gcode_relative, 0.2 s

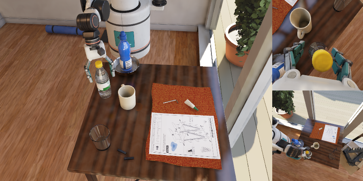R 555 -21 133, 28 14 -95, 47 -88 0, 94. Camera 1258 295 853, -65 -14 -75, -16 99 -5

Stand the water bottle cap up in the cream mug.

G91 G1 X0.0 Y0.0 Z0.0 A-0.1 B0.2 C0.0 S94.3
